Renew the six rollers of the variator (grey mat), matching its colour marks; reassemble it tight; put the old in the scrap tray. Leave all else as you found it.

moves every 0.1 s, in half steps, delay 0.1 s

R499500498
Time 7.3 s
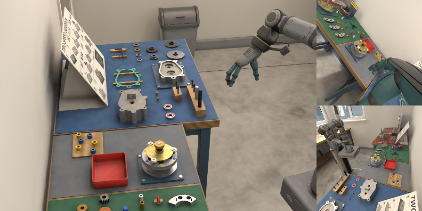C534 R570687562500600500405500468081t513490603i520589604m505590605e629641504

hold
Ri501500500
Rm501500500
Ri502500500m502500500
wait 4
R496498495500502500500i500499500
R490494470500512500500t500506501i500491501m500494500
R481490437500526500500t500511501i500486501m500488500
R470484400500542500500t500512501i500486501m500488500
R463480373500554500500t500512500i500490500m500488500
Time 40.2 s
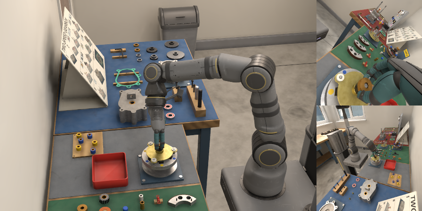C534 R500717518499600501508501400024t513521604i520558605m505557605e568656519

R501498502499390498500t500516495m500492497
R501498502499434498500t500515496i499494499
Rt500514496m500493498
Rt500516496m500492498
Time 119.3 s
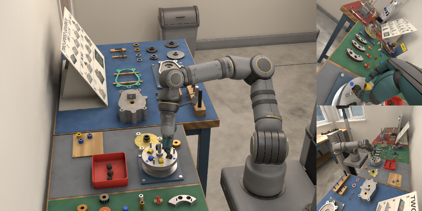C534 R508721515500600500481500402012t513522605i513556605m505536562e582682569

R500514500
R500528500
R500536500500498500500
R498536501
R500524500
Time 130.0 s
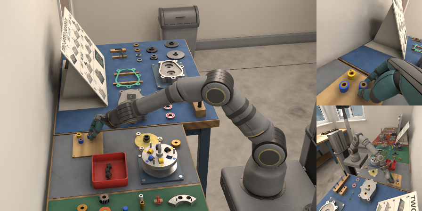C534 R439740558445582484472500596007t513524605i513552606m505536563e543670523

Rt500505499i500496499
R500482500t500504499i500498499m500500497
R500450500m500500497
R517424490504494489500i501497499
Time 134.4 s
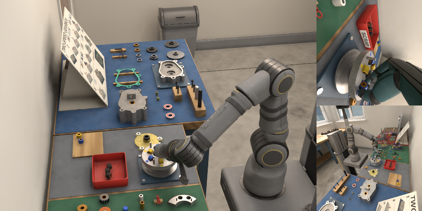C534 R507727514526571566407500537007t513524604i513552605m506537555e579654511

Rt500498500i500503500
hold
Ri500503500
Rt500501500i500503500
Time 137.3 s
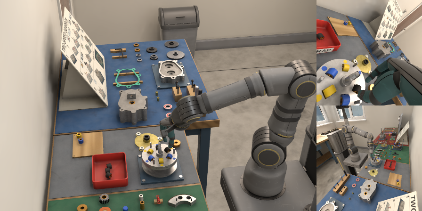C534 R507722523500600500454500589011t513523604i513556605m506537562e596655509

R498534501
hold
R498514501
hold
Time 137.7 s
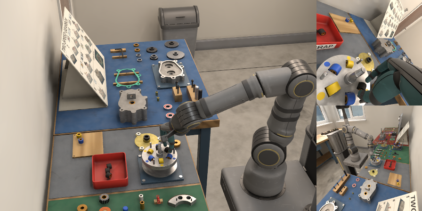C534 R506726523500600500454500589011t513523604i513556605m506537562e595655509

hold
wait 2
Rt500504500i500495500
hold
Rt500504500i500495500
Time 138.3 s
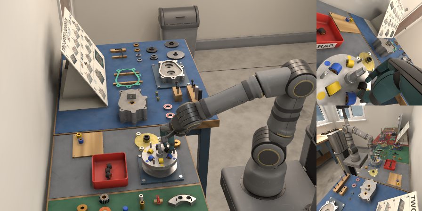C534 R507727523500600500454500589009t513524604i513554606m506537562e595655509

Rt500504500i501494500
Ri501494500
Rt500501500i500497499
Rt501506498i501494497m500500499
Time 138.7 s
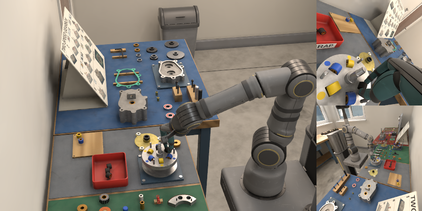C534 R507727523500600500454500589005t513527605i513550606m506537562e595655509

Rt501510497i502490496m500500497
hold
Rt501511497i502490497m500500497
Rm500500497
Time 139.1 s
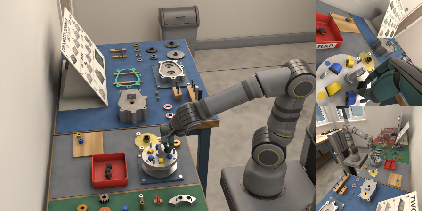C534 R507727523500600500454500589003t513527604i514549605m506537559e595655509

hold
R498480501t501510497m500500497
R498446501
R488414497501496502500
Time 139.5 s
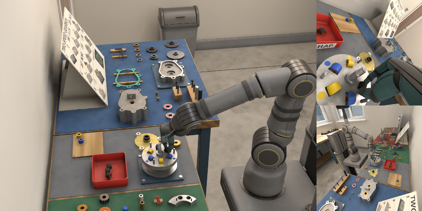C534 R507725523500600500454500589003t513528604i514550606m506537556e596655509

R470392493501488502500i501489496m500500498
R439414485500476500500
R403466477500462500500
R376520470500450500500m500501499
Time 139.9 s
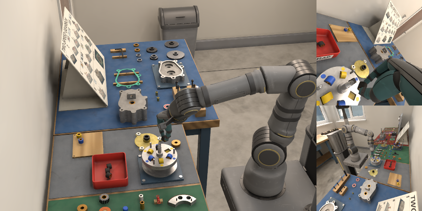C534 R501711522500600500448500585003t513528604i514550605m506537554e593654510

R361556467500442500500
R355572463500440500500
R354580464500438500500
R362586466500442503500
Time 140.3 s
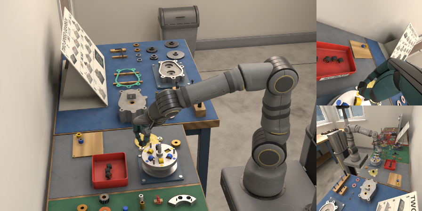C534 R481718517501600500425500567003t513528604i514550605m506538553e575655514

R381592471500450503500
R412590478500462503500
R445582486
R472564493498488501500
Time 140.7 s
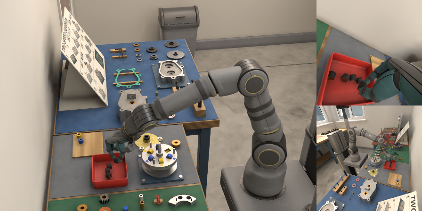C534 R465730513501600501412500547003t513528604i514550605m506538553e562658516

R489540496
hold
R498514501t502511497i501492498
hold
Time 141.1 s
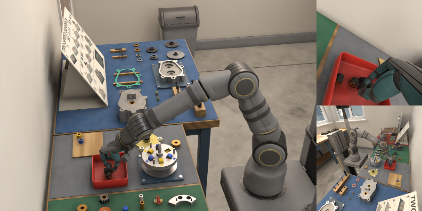C534 R461738511500600500410500543004t513526605i514548605m506538553e557660517

hold
hold
hold
Ri501489496
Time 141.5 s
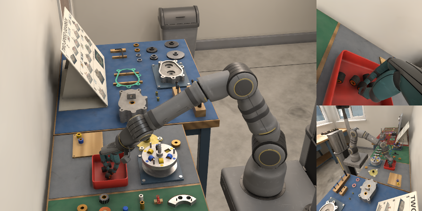C534 R461738511500600500410500543004t514528604i514550606m506538553e557660517

Rt500505498i500495498
Rt499500500i501500500
Rt500499500i500501500
Rt500498500i500502500
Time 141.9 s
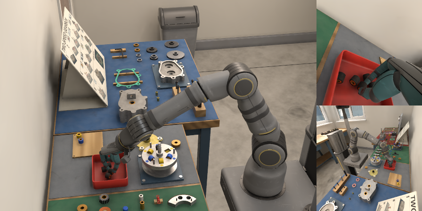C534 R461738511500600500410500543004t514527604i513550606m506538553e557660517

Ri500502500
Rt500497500i500503500
Rt500492500i500509500m500499503
Rt499494500i499507500
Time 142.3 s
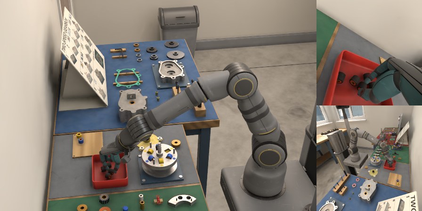C534 R461738511500600500410500543009t514524605i513553606m506538553e557660517

Rm500500505
Rm499500505
Rm499500505
Rm500500502
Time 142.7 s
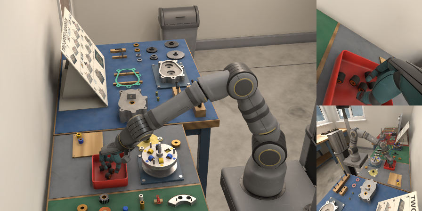C534 R461738511500600500410500543017t513519604i513559606m506537558e557660517

R498484504502498499500m500500502
R494458512504496499500
R476446535512486496500
R454456569526472491500m500500501
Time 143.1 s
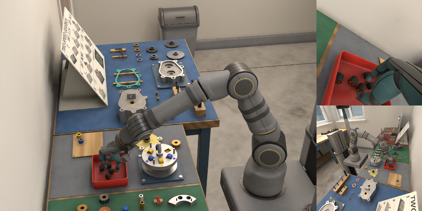C534 R461735512500600501409500542017t513519604i513560606m505537561e557660517

R431476601538460487500
R419492623545454487500
R415500630549450489500
R415502633551448492500
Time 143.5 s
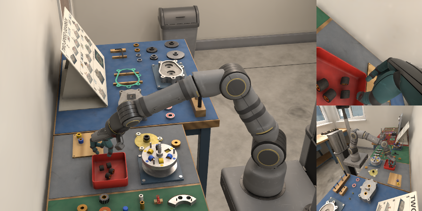C534 R452731525504598517403500526017t513519604i513560606m505537562e551663521

R420502630552450496500e446552548
R425504621549454499500
R436502605543460501500
R447502587535466504500
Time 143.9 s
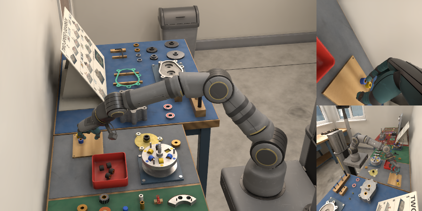C534 R438731547498589545400500497017t513519604i513560606m505537562e541673529

R464502562525476504500
R479500536
R490500517
hold
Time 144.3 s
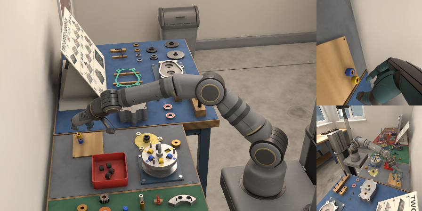C534 R432731557491582556401500484017t513519604i513560606m505537562e538677532

hold
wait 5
R502498499
hold
hold
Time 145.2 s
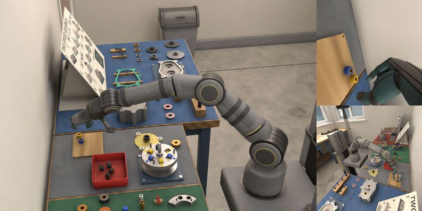C534 R432731557490582556401500484017t513519604i513560606m505537562e538677532

R500500500
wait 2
R489506498502498499500t500502500i500498500
R479514496
R476524495
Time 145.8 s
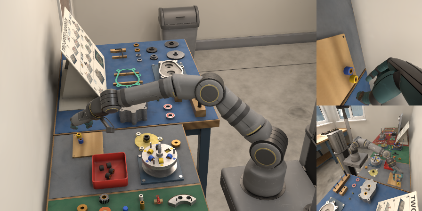C534 R431732557490582557401500483015t513520604i513559606m505537562e537678532

R482528496
R489532498
R496534498
R497530500
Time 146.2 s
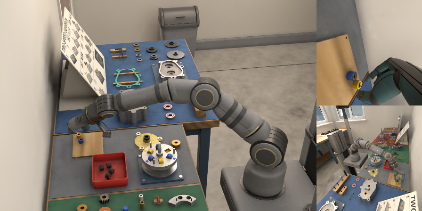C534 R428737557490582557401500483014t513521604i513558606m505537562e535681532

R500526500
hold
hold
R500504500
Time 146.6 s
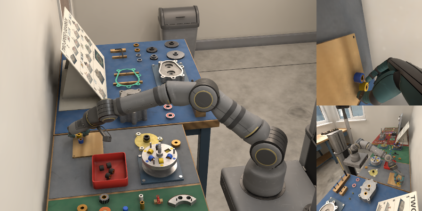C534 R428740557490582557402500483014t513521604i513558606m505537562e534681531

hold
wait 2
Rt500504500i501493500
hold
Rt500504500i501492499
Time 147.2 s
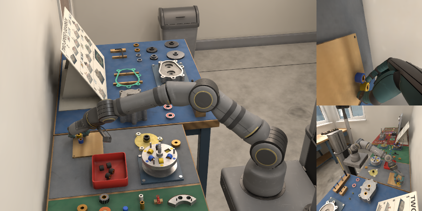C534 R428740556490582557402500483011t513522604i513556606m505537562e534682531

Rt500504500i501492499
Rt499502500
Rt500504499i500495499
Rt501508498i501492497m500500497
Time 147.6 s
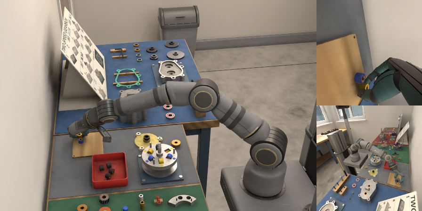C534 R428740556490582557402500483007t513524605i513551606m505537562e534682531

Ri501493497
R504484499t501504499i501496499
R510454497m500500497
R535430487496498501500
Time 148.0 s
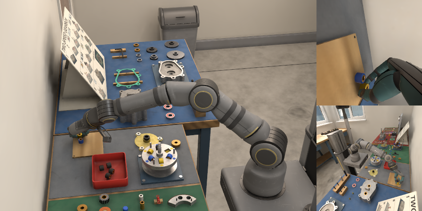C534 R428740556490582557402500483006t513525605i513550605m505537559e534681531

R571420472492496499500
R605422457486494498500
R625426447485494496500
R635430444484494495500
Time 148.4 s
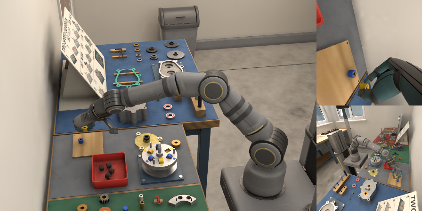C534 R439728552489584553402499481007t513525605i514551606m505537557e548668530

R639432442484496495500t500506498i500494498m500500499
R641434442484494495500
R641436442484494495500t501507498i501493497m500500498
R639446446476492491500t500508498i501492497m500500498
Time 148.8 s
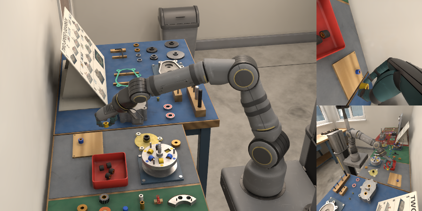C534 R457718544489588546402499478006t513525604i513550606m505537557e564658526

R633456448462488486500m500500498
R618470454447482482500t501508498i501493498m500500498
R597484463433476480500m500501498
R579496471426472478500
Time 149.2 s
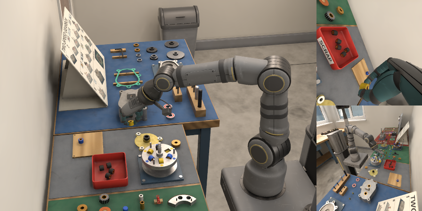C534 R481711536494596527404502472006t513525604i513550605m505537554e583654511

R568506477421470474500
R562510479421470471500
R561514482422470466500
R560516483424470462500
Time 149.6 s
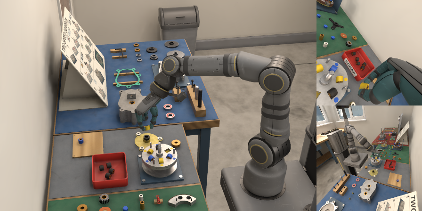C534 R491712531505600493409501459007t513525604i513550605m505538553e581654515

R560520483425470459500
R555526484430472460500
R551538485439474461500
R538548487453480467500t500507498i501494498
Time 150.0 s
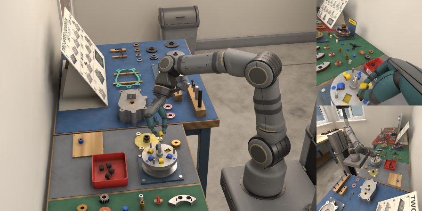C534 R502716527531584455417500444007t513525604i513550605m505538553e571656528

R522556489t500504499i501496499m500499501
R507552492i500497499m500499502
R501536494m500499503
R498520497
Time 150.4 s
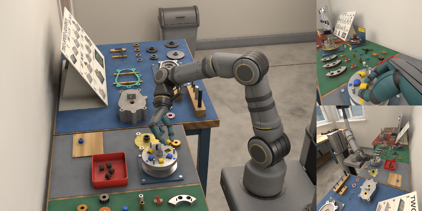C534 R506723525544571445422500438007t513525604i513551605m505537554e566659533

hold
R497502500500500500500
hold
hold
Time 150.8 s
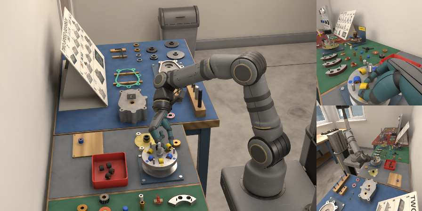C534 R506725524544571445422500438007t513525604i513551605m505537556e566659534

R499506498i501495499m500500501
R498510497497500500500t500505499i501494498
R498512494t500506499i501493498m500501500
R499510496m500500499
R501508494
